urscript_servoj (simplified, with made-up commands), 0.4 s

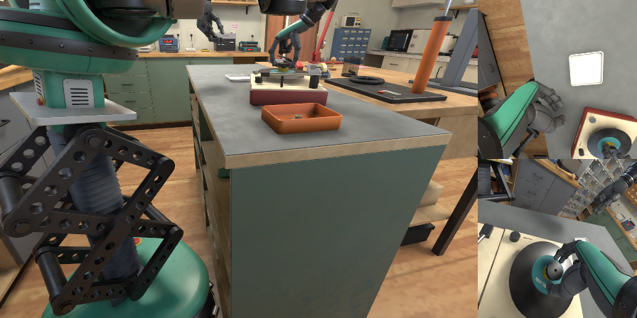R joints 101 31 -86 49 125 -92 -85, 600 -179 968, -1 0 -100, -26 97 1, 51, tips 15 14 124, 24 80 125, 6 80 125, -10 40 66, -22 39 60. L joints 131 37 -120 75 132 -79 119, 586 132 1051, 0 -82 -57, 0 -57 82, 14, tips 15 -32 125, 24 -61 125, 6 -61 125, -10 -40 66, -21 -39 60. Torso joints 213. Base. Camera -158 -677 1057, 65 60 -47, 69 -73 1
right: servoj([1.7587, 0.5421, -1.4984, 0.8470, 2.1825, -1.6106, -1.4838])
right: rq_move(120)
right: set_thumb([0.015, 0.014, 0.124])
right: set_index([0.024, 0.080, 0.125])
right: set_middle([0.006, 0.080, 0.125])
right: set_ring([-0.010, 0.040, 0.066])
right: set_little([-0.022, 0.039, 0.060])
left: servoj([2.2855, 0.6472, -2.0925, 1.3079, 2.3033, -1.3773, 2.0821])
left: rq_move(217)
left: set_thumb([0.015, -0.032, 0.125])
left: set_index([0.024, -0.061, 0.125])
left: set_middle([0.006, -0.061, 0.125])
left: set_ring([-0.010, -0.040, 0.066])
left: set_little([-0.021, -0.039, 0.060])
set_torso([0.213])
set_base([0.000, 0.000, 0.0000])

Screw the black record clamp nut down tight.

right: servoj([1.7603, 0.5425, -1.5002, 0.8491, 2.1805, -1.6092, -1.4799])
right: rq_move(144)
right: set_thumb([0.015, 0.019, 0.124])
right: set_index([0.024, 0.075, 0.125])
right: set_middle([0.006, 0.075, 0.125])
right: set_ring([-0.010, 0.039, 0.066])
right: set_little([-0.021, 0.039, 0.060])
left: set_thumb([0.014, -0.031, 0.125])
left: set_ring([-0.010, -0.040, 0.065])
set_base([0.000, 0.000, 0.0001])
